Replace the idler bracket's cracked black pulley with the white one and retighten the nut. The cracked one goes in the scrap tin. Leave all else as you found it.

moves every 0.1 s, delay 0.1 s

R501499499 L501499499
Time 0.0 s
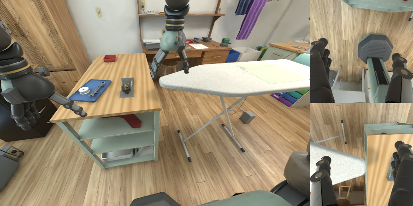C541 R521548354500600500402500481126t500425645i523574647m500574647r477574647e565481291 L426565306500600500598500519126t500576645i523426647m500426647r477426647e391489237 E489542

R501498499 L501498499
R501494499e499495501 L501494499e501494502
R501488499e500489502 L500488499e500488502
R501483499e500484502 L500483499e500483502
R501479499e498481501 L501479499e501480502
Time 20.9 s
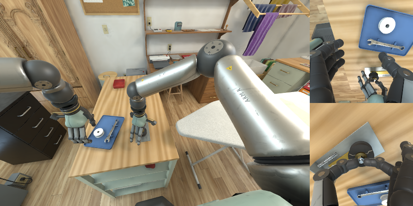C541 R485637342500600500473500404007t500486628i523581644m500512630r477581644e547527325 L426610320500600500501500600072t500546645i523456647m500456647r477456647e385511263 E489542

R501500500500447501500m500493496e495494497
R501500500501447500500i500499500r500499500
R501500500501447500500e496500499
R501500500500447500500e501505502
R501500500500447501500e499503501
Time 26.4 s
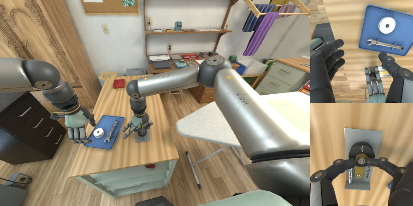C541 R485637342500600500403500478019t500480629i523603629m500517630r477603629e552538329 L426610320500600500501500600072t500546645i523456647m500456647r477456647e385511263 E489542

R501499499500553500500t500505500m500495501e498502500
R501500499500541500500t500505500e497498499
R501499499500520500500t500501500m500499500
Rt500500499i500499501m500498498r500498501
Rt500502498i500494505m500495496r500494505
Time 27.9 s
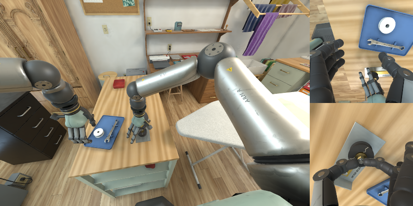C541 R485637342500600500437500422007t500486628i523589640m500511630r477583643e548528326 L426610320500600500501500600072t500546645i523456647m500456647r477456647e385511263 E489542

R501500500501447501500i500499500r500495502
R501500500501447500500i500498501e494493496
R501500500500447500500i500496502
R501500500500447500500e498501500
R501500500500447500500e502506503
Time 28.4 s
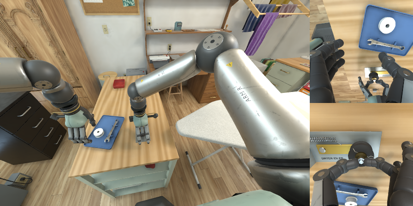C541 R485637342500600500533500405007t500486628i523583643m500512630r477578645e545522323 L426610320500600500501500600072t500546645i523456647m500456647r477456647e385511263 E489542

R501500500500446501500i500497501e499503501
R501500500500447501500e499503501
R500500500501447500500i500497501e498503501
R500500500500447500500e497501500
R500500500500446500500e498502500
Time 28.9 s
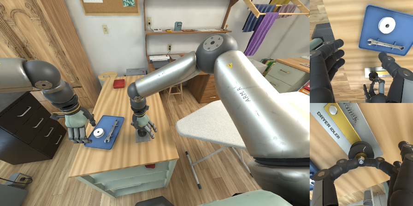C541 R485637342500600500597500478007t500486628i523579645m500512630r477578645e546523323 L426610320500600500501500600072t500546645i523456647m500456647r477456647e385511263 E489542

R500500500500446500500e498501500
R500500500500447501500e498501500
R500500500500447501500e498501500
R500500500500447500500e498501500
R500500499501448500500
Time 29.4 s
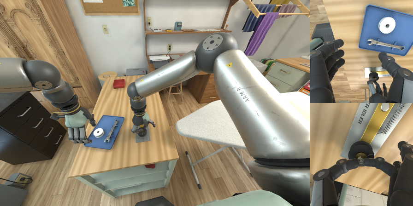C541 R485637342500600499570500571007t500486628i523578645m500511630r477578645e545522323 L426610320500600500501500600072t500546645i523456647m500456647r477456647e385511263 E489542

R500500499500447501500
R500500499500447501500
R500500499500458500500t500502499m500496498
R500500499500480500500t500501500m500499500
Rt500499500m500501500
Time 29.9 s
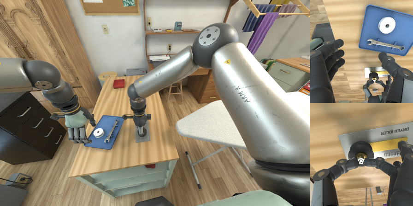C541 R485637342501600500491500600008t500486628i523578645m500511630r477578645e541518320 L426610320500600500501500600072t500546645i523456647m500456647r477456647e385511263 E489542

R500500499500500500500
Rt500498500m500502500
R501500499t500498500m500502500
Rt500495500m500504500
Rt500496500i500508496m500504500r500508496
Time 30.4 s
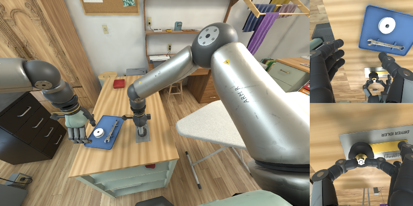C541 R485637342501600500490500599012t500484628i523578645m500514630r477578645e541517319 L426610320500600500501500600072t500546645i523456647m500456647r477456647e385511263 E489542

Rt500497501i500516491m500503501r500514493
Ri500516490m500502501r500514492
Ri500515490r500513491
Rr500512491
Ri500506495
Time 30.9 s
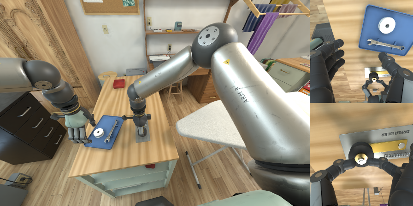C541 R485637342501600500490500599019t500481629i523598633m500517631r477595635e541517319 L426610320500600500501500600072t500546645i523456647m500456647r477456647e385511263 E489542

Ri500503497r500505496
Rr500502498
R501499499500512500500i500504496
R501499499500533500500i500504496r500501499
R501499499500548500500
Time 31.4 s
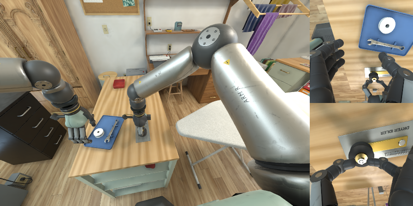C541 R485637342501600500505500600019t500481629i523599632m500517631r477602630e541518320 L426610320500600500501500600072t500546645i523456647m500456647r477456647e385511263 E489542

R502500500500552500500
R502500499500553500500
R501499499501553500500
R501499499500553500500
R501499500500553500500e505513505
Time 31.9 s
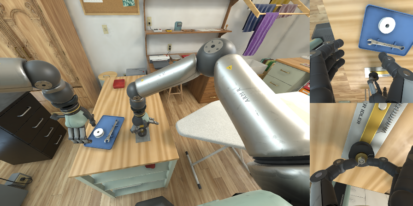C541 R485637342500600500586500551019t500481629i523599632m500517631r477602629e547526324 L426610320500600500501500600072t500546645i523456647m500456647r477456647e385511263 E489542

R501500499500554500500
R501499499500554500500
R502499499500552500500
R502500499500553500500
R501500499500553500500
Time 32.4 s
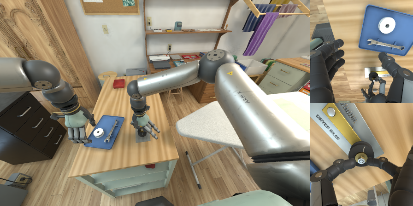C541 R485637342500600500588500453019t500481629i523599632m500517631r477602629e551533327 L426610320500600500501500600072t500546645i523456647m500456647r477456647e385511263 E489542

R501499499500553499500
R501499500500553499500e500505501
R501499499500553500500e499500500
R501499499500553500500e499500500
R502500499500553500500e499501500
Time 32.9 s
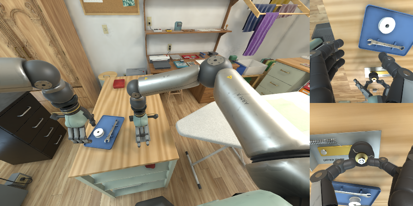C541 R485637342500600500507500400019t500481629i523599632m500517631r477602629e553538329 L426610320500600500501500600072t500546645i523456647m500456647r477456647e385511263 E489542

R501500499500552500500e498503500
R501499499500553500500e499500500
R501499499500553500500e498501500
R501499499500553500500e499500500
R501500499500554500500e499501500
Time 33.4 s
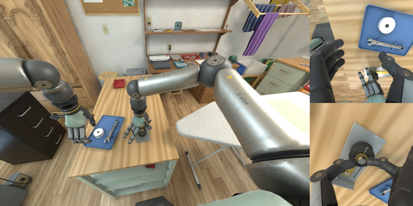C541 R485637342500600500420500441019t500481629i523599632m500517631r477602629e553538329 L426610320500600500501500600072t500546645i523456647m500456647r477456647e385511263 E489542

R501499499500553500500e499500500
R501499499500553500500t500504500i500503497m500497500e499501500
R501499499500553500500t500505500m500495500e497498499
R501499499500541500500t500505500m500495500 Le503498502
R501499499500519500500t500499500m500499500
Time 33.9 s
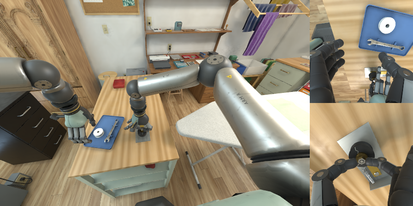C541 R485636342500600500406500535013t500484629i523599633m500514631r477602629e552537328 L426610320500600500501500600072t500546645i523456647m500456647r477456647e385511263 E489542

Rt500501499i500503497m500497498r500498502
Rt500502498i500499500m500494496r500494505
R501499499500500500500t500504498i500496503m500493496r500494505
R502499499t500502499i500496503m500496498r500494505
Rt500502500m500496499r500494505
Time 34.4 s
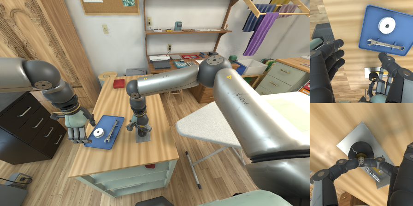C541 R485637342500600500410500544008t500486628i523593637m500512629r477597634e552538328 L426610320500600500501500600072t500546645i523456647m500456647r477456647e385510262 E489542

R502499499500488500500m500495498r500493505
R501500499500466500500t500503499i500502499m500494498
R501500499500452501500t500503499i500501499m500492497e496488497
R501500499500447501500i500500499r500495503
R501500499501447500500t500504498i500498501m500492496r500494504
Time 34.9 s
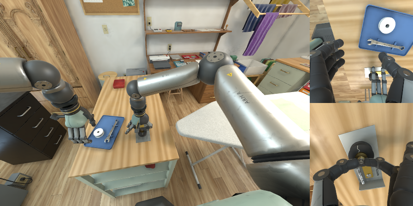C541 R485637342500600500400500492007t500486628i523590639m500512630r477589639e551535328 L426610320500600500501500600072t500546645i523456647m500456647r477456647e385510263 E489542

R502500499501447500500i500494503r500494503e493487495
R502500500500447500500i500493504r500496502
R501500500500447500500
R501500500500447500500t500503499i500494503m500493497r500496502e491486494
R501500500500448500500
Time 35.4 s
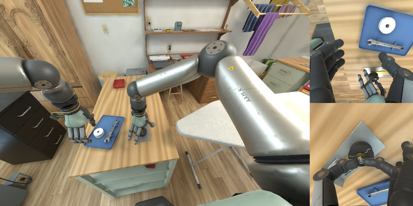C541 R485636342500600500455500411007t500486628i523583643m500511630r477583643e549527325 L426610320500600500501500600072t500546645i523456647m500456647r477456647e385510263 E489542

R501500500500448500500i500496502
R501500500500448501500i500497501r500498501e497497498
R501500500500447501500e501502501
R501500500500447500500m500494497e499502501
R501500500500447500500t500502499e498503501
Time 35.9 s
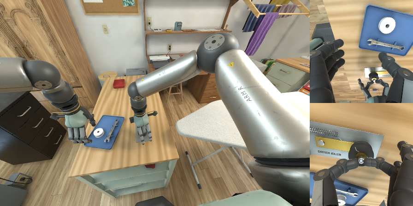C541 R486636342500600499550500414007t500486628i523578645m500512630r477579645e546523323 L426610320500600500501500600072t500546645i523456647m500456647r477456647e385510263 E489542

R501500500500446500500e499501500
R501500500500446501500i500501500e498501500
R500500500501447501500e499503501
R500500500501448501500e498501500
R500500500500447500500i500499500e498502500
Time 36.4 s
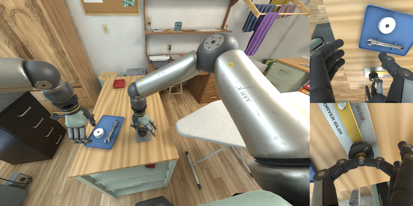C541 R486636342500600500600500498007t500486628i523579645m500512630r477579645e546522323 L426610320500600500501500600072t500546645i523456647m500456647r477456647e385510263 E489542

R500500500500447500500t500503499m500493496e497504501
R500500499500447500500e497501500
R500500499500448500500r500499500e498501500
R500500499500447500500
R500500499500446501500
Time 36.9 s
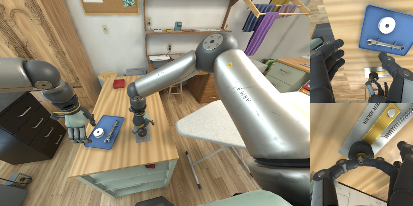C541 R486636342501600500556500583007t500486628i523578645m500511630r477578645e545522323 L426610320500600500501500600072t500546645i523456647m500456647r477456647e385510263 E489542

R500500499500447501500
R500500499500460500500t500502499m500496498
R500500499500481500500t500499500m500499500
Rm500501500
Rt500499500
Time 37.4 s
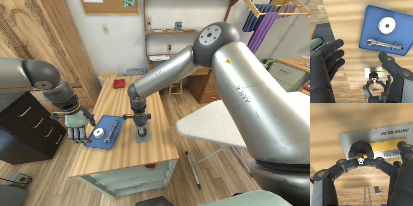C541 R486636342501600500491500600008t500486628i523578645m500511630r477578645e541517320 L426610320500600500501500600072t500546645i523456647m500456647r477456647e385510263 E489542

Rt500498500m500502500
Rt500498500i500502499m500502500r500502499
Rt500496500m500505500
Ri500504498r500504498
Ri500512494r500512493
Rt500498501i500514492m500502501r500514492
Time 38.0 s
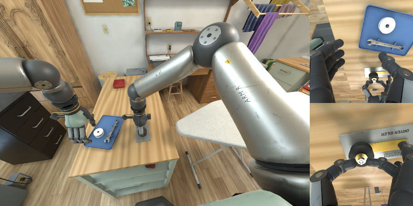C541 R485636342501600500491500600017t500482628i523581643m500517630r477581644e541517320 L426610320500600500501500600072t500546645i523456647m500456647r477456647e385510263 E489542

Ri500516490r500513492
Ri500513491r500511493
Ri500509493r500509493
Rr500506495
Rr500503497
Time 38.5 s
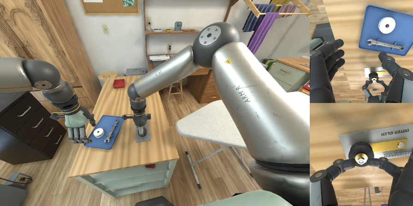C541 R485636342501600500491500600020t500480629i523601631m500518631r477600632e541517320 L426610320500600500501500600072t500546645i523456647m500456647r477456647e385510263 E489542

R501499499500512500500i500503497
R501499499500533500500
R502500500500548500500
R502500500500552500500i500503497
R502499499500553500500
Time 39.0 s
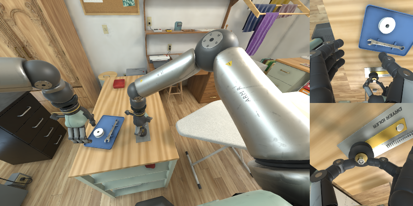C541 R486636342500600499543500590020t500480629i523599632m500518631r477599632e544521322 L426610320500600500501500600072t500546645i523456647m500456647r477456647e385510263 E489542

R501499499500553500500
R501499499500553500500i500503498
R501499499500553499500
R501500499500553499500i500504497
R501500499500553500500i500502498
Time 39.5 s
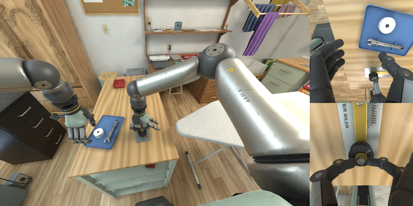C541 R485636342500600499599500511020t500480629i523601631m500518631r477599632e549529326 L426610320500600500501500600072t500546645i523456647m500456647r477456647e385510263 E489542

R501499499500553500500
R502499499500553500500i500501499
R501500499501553500500
R501499499500553500500i500503497e501510502
R501499499500553500500e498501500
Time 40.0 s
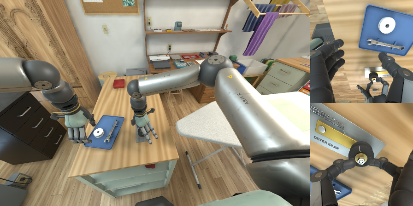C541 R485636342499600500562500422020t500480629i523601631m500518631r477599632e553538328 L426610320500600500501500600072t500546645i523456647m500456647r477456647e385510262 E489542

R501499499500553500500
R501499499500553500500e498501500
R501500499500553500500e498500500
R501499499500553500500e497497499
R501500499500552500500e498501500
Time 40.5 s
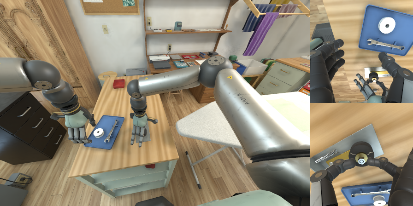C541 R486637342500600500466500406020t500480629i523600631m500518631r477599632e553538329 L426610320500600500501500600072t500546645i523456647m500456647r477456647e385510263 E489542

R501499499500553500500e498501500
R501499500500553500500e498501500
R501499499500553500500e497498499
R501499499500553500500e499501500
R501499499500553500500t500504500i500502498m500497500e500504501
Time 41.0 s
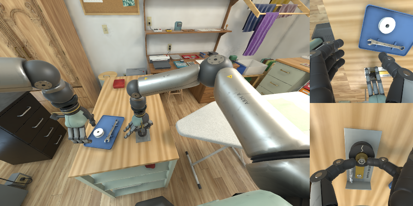C541 R486636342500600501402500478020t500480629i523600631m500518631r477599632e553537328 L426610320500600500501500600072t500546645i523456647m500456647r477456647e385510262 E489542

R502499500500554500500t500505500m500495500e499501500
R502500499500541500500t500505500m500495500
R501499499500520500500t500504500m500495500
R501499499t500503500m500500499
Rt500503500m500501500
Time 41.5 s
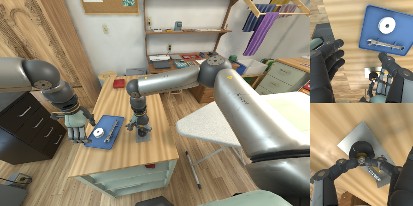C541 R486636342500600500411500545010t500485629i523600632m500513631r477599632e553538329 L426610320500600500501500600072t500546645i523456647m500456647r477456647e385510262 E489542

Rt500504500
Rt500499499m500498499
R501499499500496500500t500500498i500502498m500494497r500502498
R501499499500478501500t500501498i500499501m500493497r500499500
R501500499500458501500i500497502m500495498r500498502e495488497
R501500499500449500500t500502499i500496503m500495498r500497502
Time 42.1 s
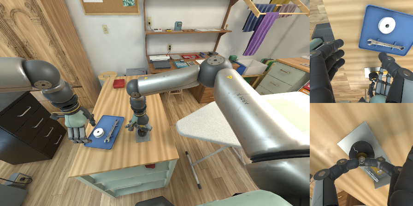C541 R486636342500600500405500531008t500487628i523599633m500513630r477598634e553538328 L426610320500600500501500600072t500546645i523456647m500456647r477456647e385510262 E489542

R501499499500447500500i500496503r500497502
R501500499500447500500i500493505r500497502
R502500499500447500500e494488496
R502500499500448501500i500494504r500501499
R502500499500447501500i500496503e494487495
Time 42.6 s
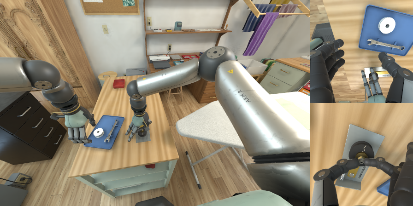C541 R486636342500600500422500438008t500487628i523591638m500513630r477589640e550530326 L426610320500600500501500600072t500546645i523456647m500456647r477456647e385510263 E489542

R501500499500447500500i500496502
R501500499501448500500i500499501
R501500499500447501500i500501499
R501500499500447500500i500500499e495495497
R502500499500448500500i500502498e497499499
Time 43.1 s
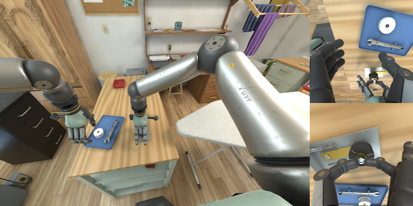C541 R486636342500600500511500401008t500487628i523588640m500512630r477586642e547523323 L426610320500600500501500600072t500546645i523456647m500456647r477456647e385510263 E489542

R502500499500448500500e498500500
R502500499500448500500e499503501
R501500500500448500500e499502500
R501500500500447501500e499501500
R501500499500447501500e500502501
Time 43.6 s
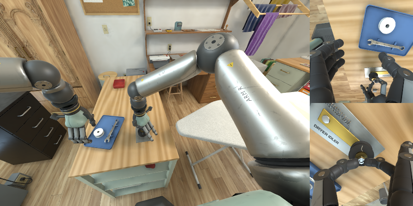C541 R486636342500600499589499455008t500487628i523585642m500512630r477586642e546522323 L426610320500600500501500600072t500546645i523456647m500456647r477456647e385510263 E489542

R501500500501448500500e498501500
R501500500501448500500e499502501
R501500499500447500500e499501500
R501500500500447500500e499501500
R501500500500447500500
